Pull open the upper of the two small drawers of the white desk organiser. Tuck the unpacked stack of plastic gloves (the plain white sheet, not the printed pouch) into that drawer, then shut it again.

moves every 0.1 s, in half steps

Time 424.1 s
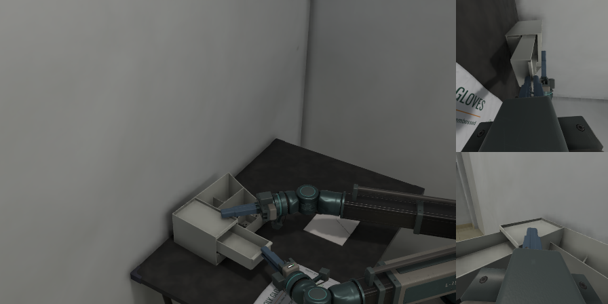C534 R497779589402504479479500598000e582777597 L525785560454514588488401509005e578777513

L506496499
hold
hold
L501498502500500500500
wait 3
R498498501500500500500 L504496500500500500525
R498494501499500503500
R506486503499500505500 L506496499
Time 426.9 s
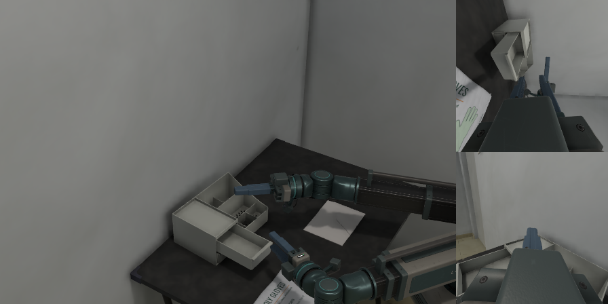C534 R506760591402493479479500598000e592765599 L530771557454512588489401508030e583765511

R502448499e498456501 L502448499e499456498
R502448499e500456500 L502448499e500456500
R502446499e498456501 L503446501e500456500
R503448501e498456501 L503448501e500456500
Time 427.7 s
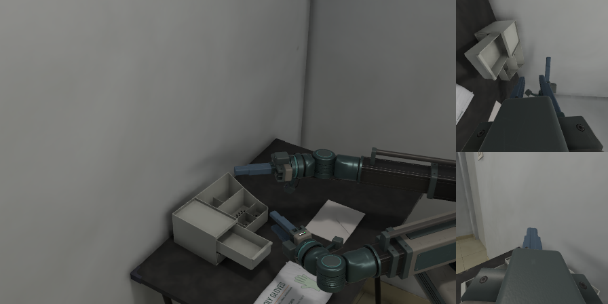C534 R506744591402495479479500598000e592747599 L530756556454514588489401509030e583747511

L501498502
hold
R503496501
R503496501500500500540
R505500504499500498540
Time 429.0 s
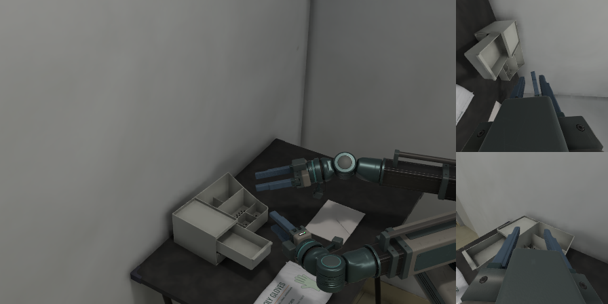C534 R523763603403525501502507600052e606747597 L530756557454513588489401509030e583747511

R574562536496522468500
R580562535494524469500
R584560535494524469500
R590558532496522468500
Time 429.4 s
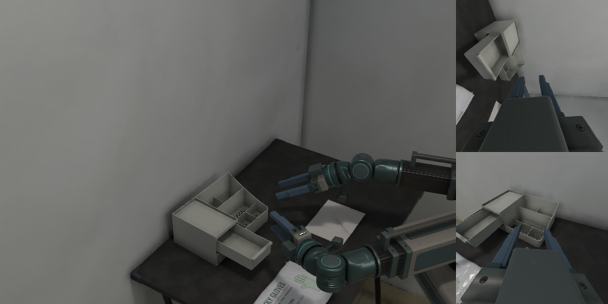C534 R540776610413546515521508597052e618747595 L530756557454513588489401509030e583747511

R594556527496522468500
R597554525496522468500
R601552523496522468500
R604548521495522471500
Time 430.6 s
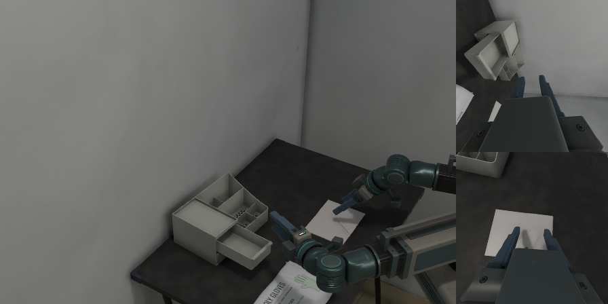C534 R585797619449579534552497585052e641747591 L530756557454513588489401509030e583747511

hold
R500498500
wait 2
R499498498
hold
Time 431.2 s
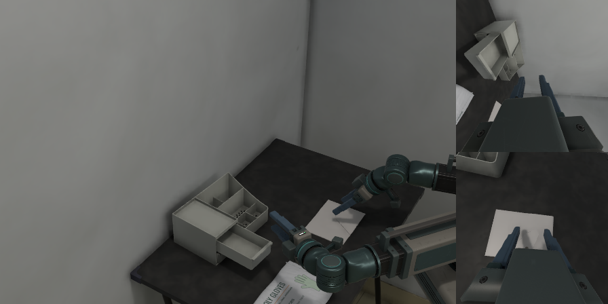C534 R585797619449579534552497585052e641747591 L530756557454513588489401509030e583747511

hold
hold
R498506501497500495500
R496514500493502488500
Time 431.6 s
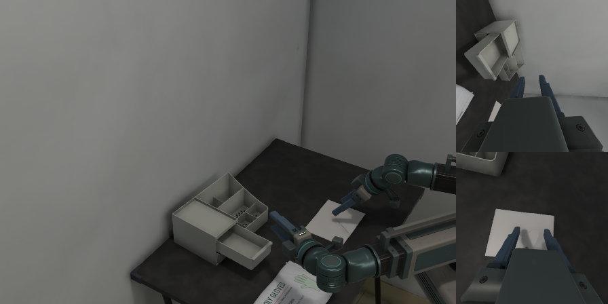C534 R584798619452581533552497585052e639747591 L530756557454513588489401509030e583747511

R493526500486502480500
R495532499482500473500
R497530499482500473500
R498524497484500477500
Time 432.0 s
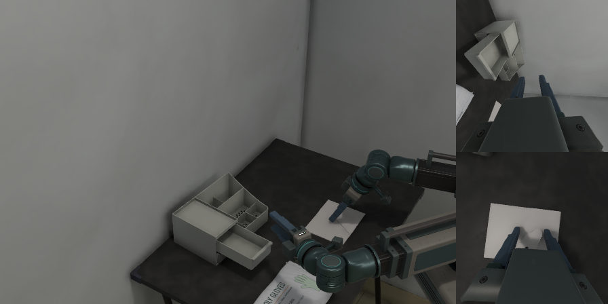C534 R583805619467592523553497585052e629747596 L530756557454514588489401509030e583747511

R501514497490500483500
R502508499493500488500
hold
hold
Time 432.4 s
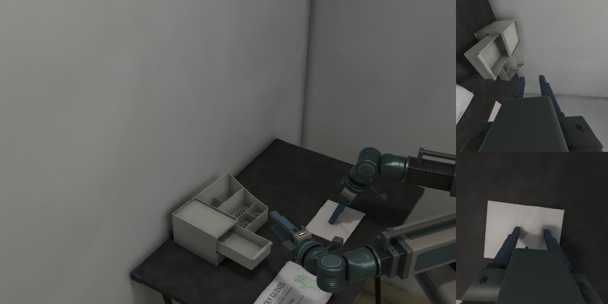C534 R583806618474595519552497585052e623747599 L530756556454513588489401509030e583747511

hold
R500498500502502499500
hold
R502498499502500499500
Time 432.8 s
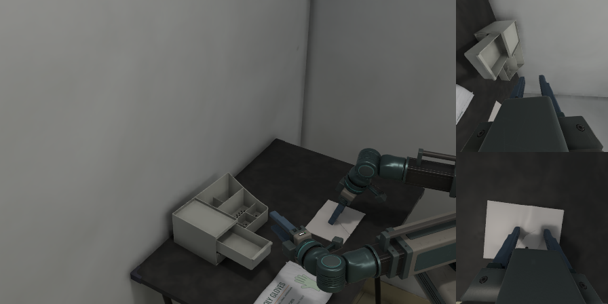C534 R583806618475595521553495585052e622747598 L530756556454513588489401509030e583747511

hold
hold
R503498501498500501490
R503498501500500500490
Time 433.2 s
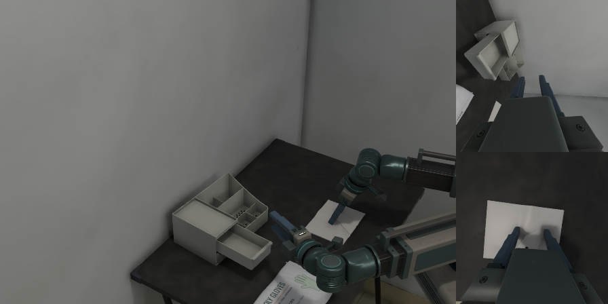C534 R583806618475595521553495585052e623747598 L530756556454513588489401509030e583747511

R500496500500500500490
R500496500500500500490
R500498500500500500490
R500498500500500500490
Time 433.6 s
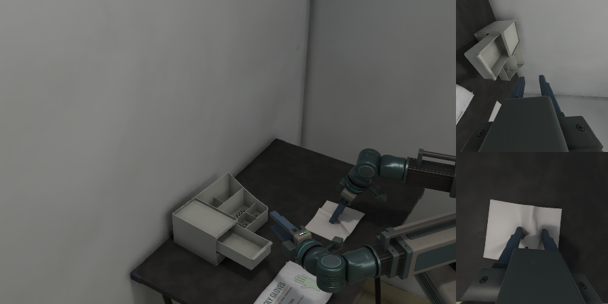C534 R583806618475594522552494585035e622747598 L530756556454513588489401509030e583747511

R500496500498500501490
R500498500498500501490
R500498500500500500490
R500498500500500500490
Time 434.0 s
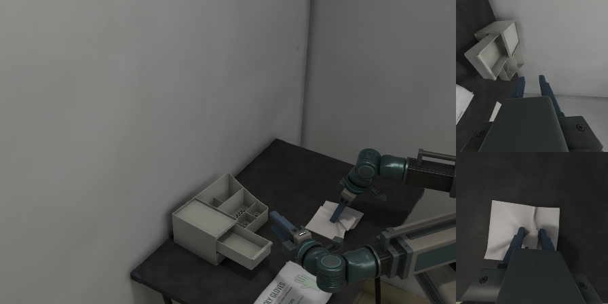C534 R583806618476594522552494585033e622747598 L530756556454513588489401509030e583747511

hold
hold
R500496500499500503490
R500496500499500503490
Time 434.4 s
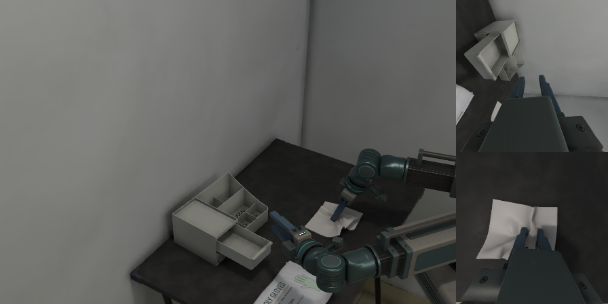C534 R583806618475594522552494585023e623747598 L530756556454513588489401509030e583747511

R500498500498500501490
hold
R500498500500500500491
R500498500500500500491
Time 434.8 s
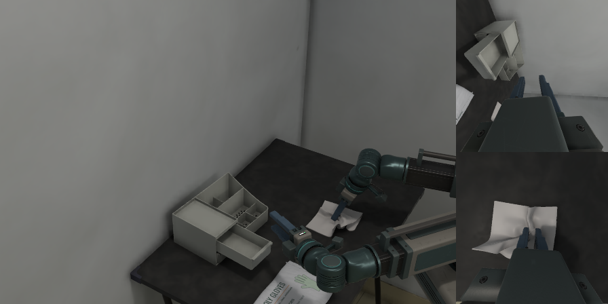C534 R583806618475594522552494585014e622747598 L530756556454513588489401509030e583747511

R500498500498500501493
R500498500498500501493
R501498502500500500494
R500498500500500500494
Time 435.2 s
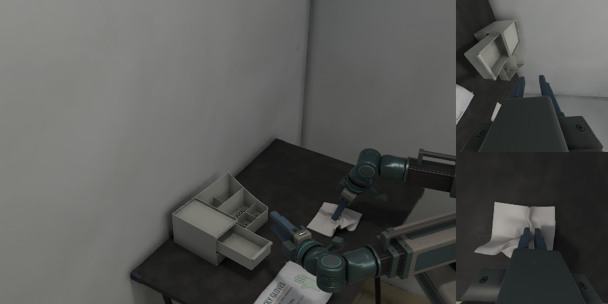C534 R583806618475594522552494585010e623747598 L530756556454513588489401509030e583747511

R500498500500500500495
hold
hold
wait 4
R500492500 L503492501
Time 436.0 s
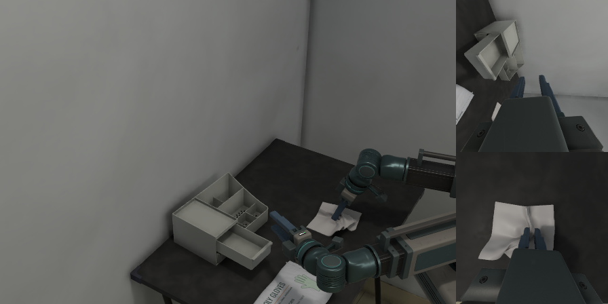C534 R583806618475594522552494585010e623747598 L530756556454513588489401509030e583747511

R500482500e501484502 L503482501e500484500
R501468502e501470502 L503468501e500470500
R501454502e503460501 L502454499e500460500
R502442499e505454497 L502442499e499454498
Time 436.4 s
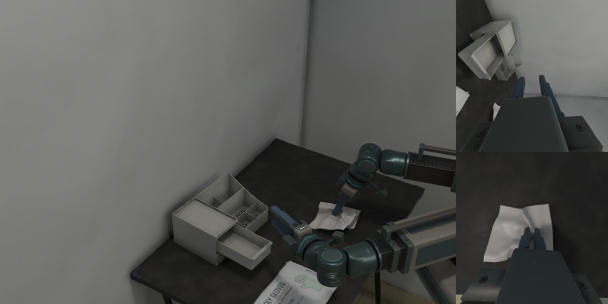C534 R583801619475594521552495585009e623741598 L530750556454513588489401509030e583741511

R502438499e508454493 L503438501e499454498
R503440501e505456497 L503442501e500456500
R501442502e502456499 L503446501e500456500
R500442500e500456500 L500448500e497456499
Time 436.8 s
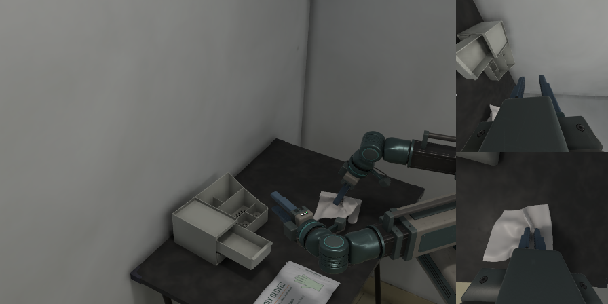C534 R583790619474594522552494585009e623731597 L530739556454512588489401508030e583731511

R502442499e502456499 L500446500e497456499
R503442501e502456499 L503446501e500456500
R503442501e502456499 L503448501e500456500
R503442501e500456500 L503448501e500456500
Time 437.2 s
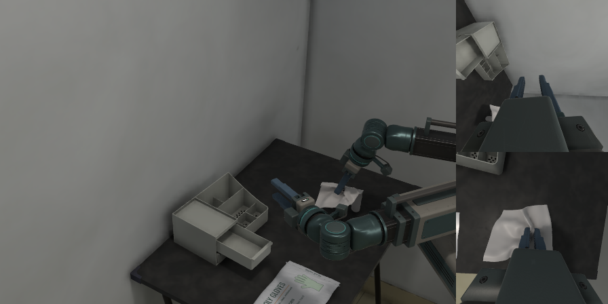C534 R583780619474594522552494585009e623721597 L530729557454512588489401508030e583721511

R502444499e500456500 L502448499e499456498
R502446499e498456501 L502452499e500456500
R502456499e494456506 L503460501e498456501
R503470501e496470505 L503472501e498470501
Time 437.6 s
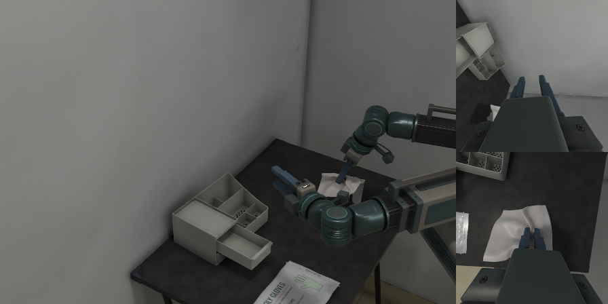C534 R583771618475594522552494585009e623711598 L530720556454513588489401509030e583711511

R501486502
hold
hold
hold
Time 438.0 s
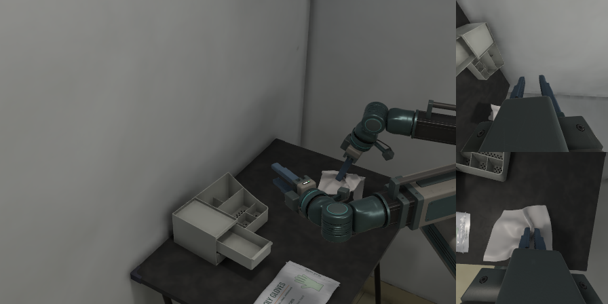C534 R583769619475594522552494585008e623710598 L530719556454513588489401509030e583710511

hold
hold
hold
hold
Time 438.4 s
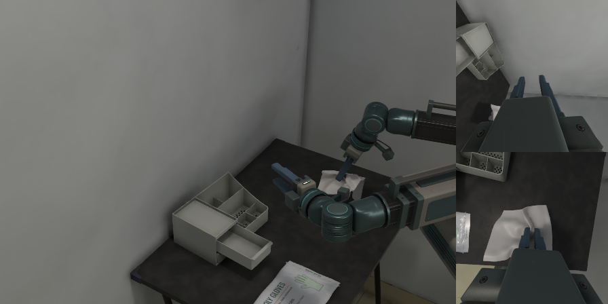C534 R583769618475594522552494585008e623710598 L530719556454513588489401509030e583710511

hold
hold
hold
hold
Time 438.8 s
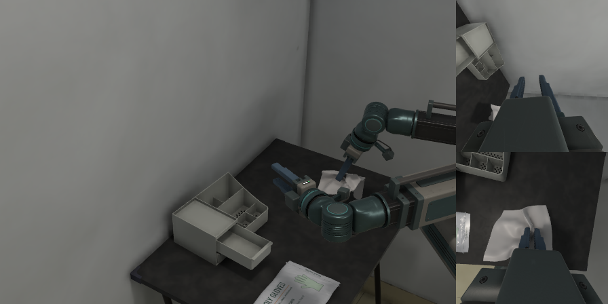C534 R583769618475594522552494585008e623710598 L530719556454513588489401509030e583710511

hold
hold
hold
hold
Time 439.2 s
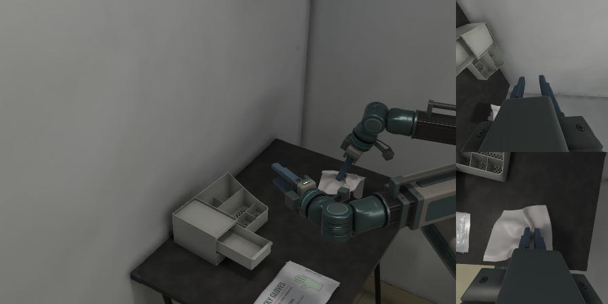C534 R583769618475594522552494585008e623710598 L530719556454513588489401509030e583710511

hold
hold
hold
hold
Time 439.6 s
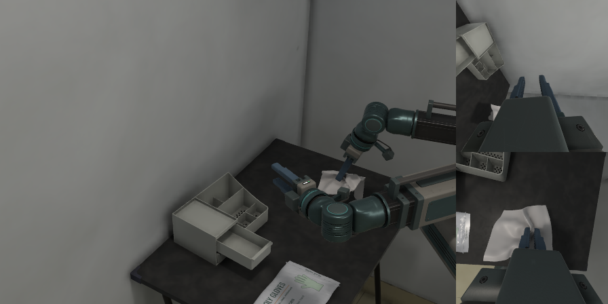C534 R583769618475594522552494585008e623710598 L530719556454513588489401509030e583710511

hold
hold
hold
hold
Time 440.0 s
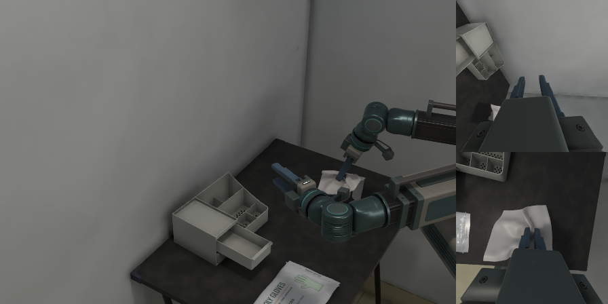C534 R583769618475594522552494585008e623710598 L530719556454513588489401509030e583710511

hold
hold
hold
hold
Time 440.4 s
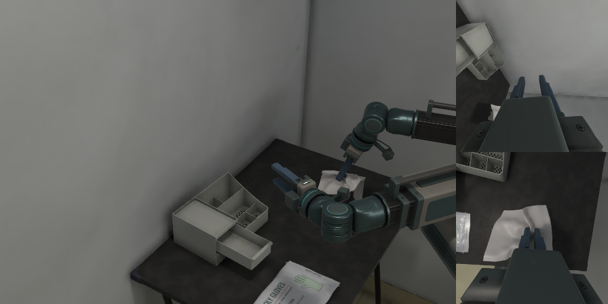C534 R583769618475594522552494585008e623710598 L530719556454513588489401509030e583710511

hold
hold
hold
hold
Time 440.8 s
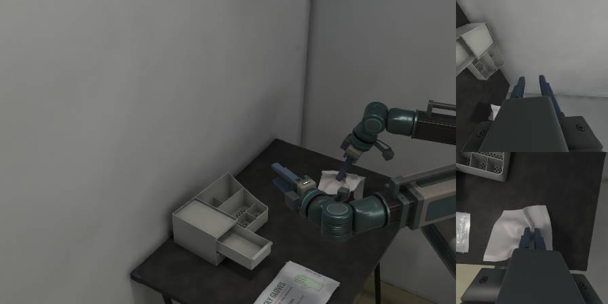C534 R583769618475594522552494585008e623710598 L530719556454513588489401509030e583710511

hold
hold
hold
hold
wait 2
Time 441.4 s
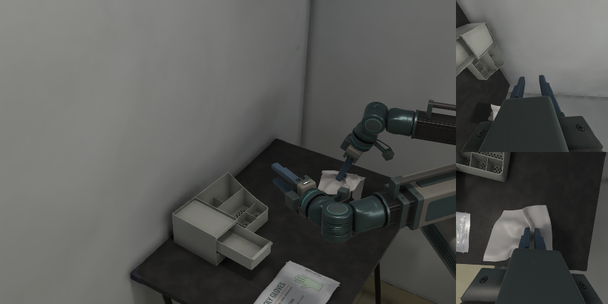C534 R583769618475594522552494585008e623710598 L530719556454513588489401509030e583710511

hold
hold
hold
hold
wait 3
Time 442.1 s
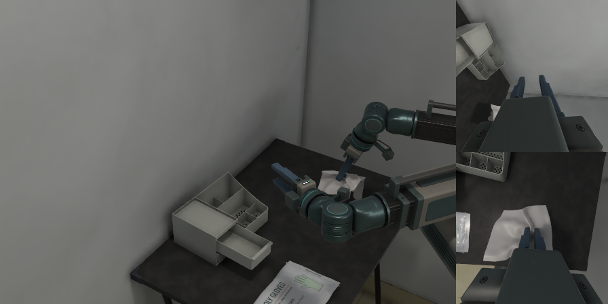C534 R583769618475594522552494585008e623710598 L530719556454513588489401509030e583710511

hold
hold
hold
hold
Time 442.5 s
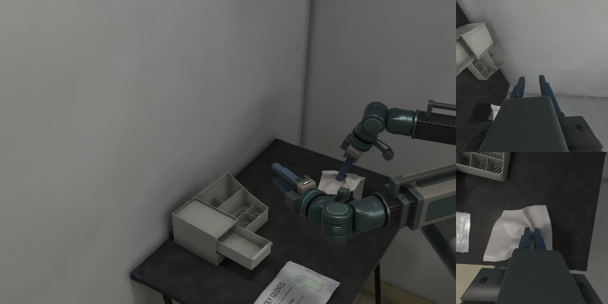C534 R583769618475594522552494585008e623710598 L530719556454513588489401509030e583710511

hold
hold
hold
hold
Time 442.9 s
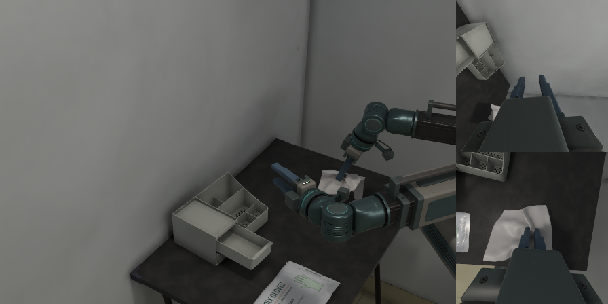C534 R583769618475594522552494585008e623710598 L530719556454513588489401509030e583710511

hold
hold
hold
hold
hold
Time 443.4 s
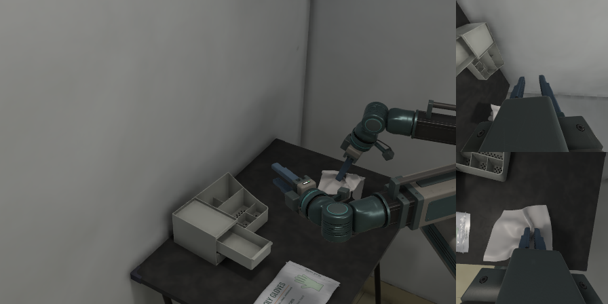C534 R583769618475594522552494585008e623710598 L530719556454513588489401509030e583710511

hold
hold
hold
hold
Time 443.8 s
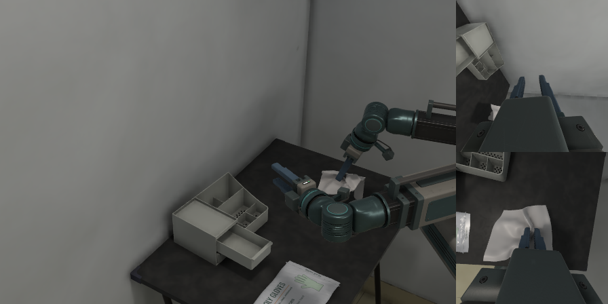C534 R583769618475594522552494585008e623710598 L530719556454513588489401509030e583710511

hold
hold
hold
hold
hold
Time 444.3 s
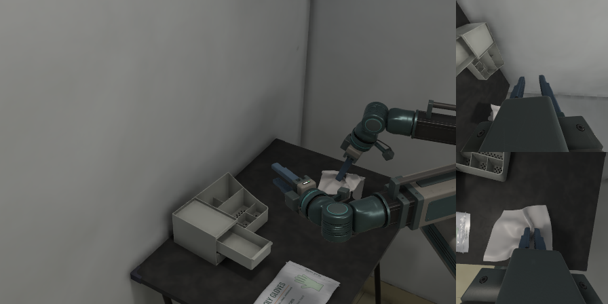C534 R583769618475594522552494585008e623710598 L530719556454513588489401509030e583710511

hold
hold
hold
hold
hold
